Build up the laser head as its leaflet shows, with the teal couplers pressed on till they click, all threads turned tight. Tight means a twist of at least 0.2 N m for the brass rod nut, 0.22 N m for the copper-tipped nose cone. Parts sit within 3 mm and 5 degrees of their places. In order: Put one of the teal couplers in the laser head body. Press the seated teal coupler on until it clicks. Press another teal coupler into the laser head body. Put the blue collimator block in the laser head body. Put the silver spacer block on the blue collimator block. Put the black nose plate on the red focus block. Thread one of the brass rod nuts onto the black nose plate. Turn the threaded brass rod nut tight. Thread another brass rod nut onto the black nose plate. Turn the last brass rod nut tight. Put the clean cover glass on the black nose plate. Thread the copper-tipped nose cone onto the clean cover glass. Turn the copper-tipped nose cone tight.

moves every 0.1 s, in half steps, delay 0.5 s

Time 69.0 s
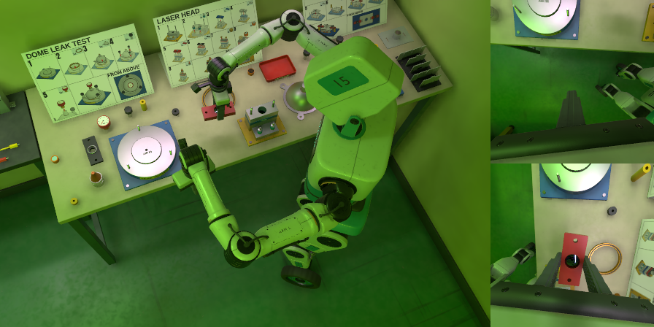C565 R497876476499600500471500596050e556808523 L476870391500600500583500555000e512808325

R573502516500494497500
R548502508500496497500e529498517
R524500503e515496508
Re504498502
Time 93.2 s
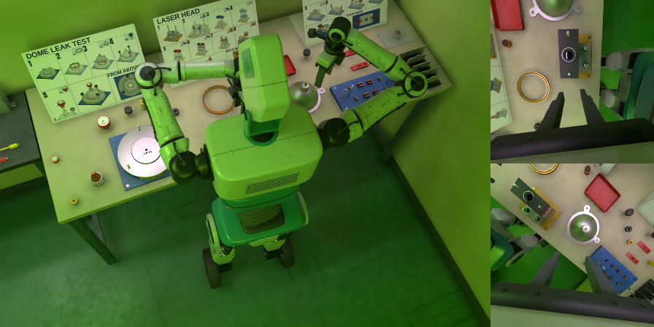C565 R589854497500600500558500582062e651813464 L508876472501600501551501414039e434809458

L392508478499482501500e425514403
L391508482499484501500e434518398
L390508485499484501500e445518396
L393510482499484501500
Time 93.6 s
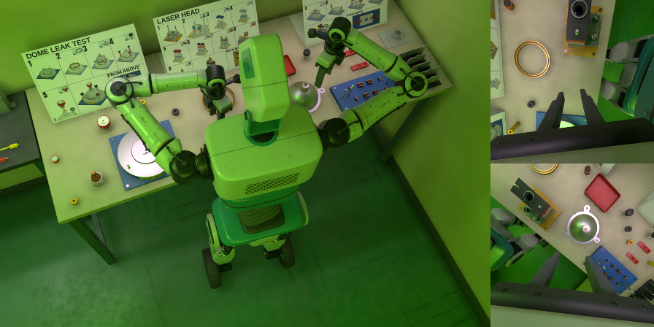C565 R589854497500600500558500582062e651813464 L486877464501600502562501421039e413811443

L394508477499484501500
L396508467499484501500
L400508460500484503500
L407508449500484503500
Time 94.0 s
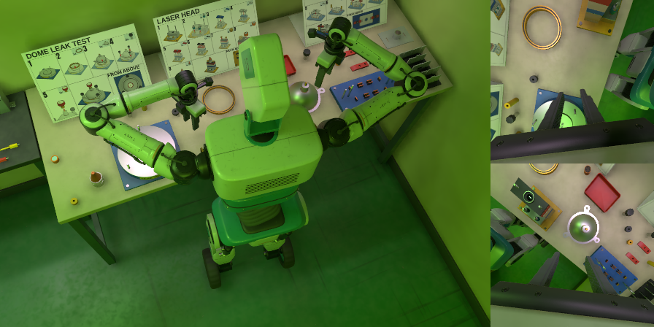C565 R589854497500600500558500582062e651813464 L462879460501600501571500430039e398815420

L410506441499484501500
L415506434499484501500
L418508429500484503500
L421508426500486503500
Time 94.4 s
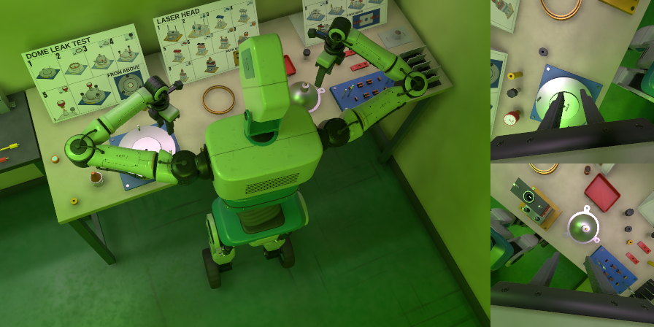C565 R589854497500600500558500582062e651813464 L439881453501600501579500439039e392820395

L421506426500486500500e543520401
L418508429500484500500e545524412
L418508431499484501500
L416508433499484501500
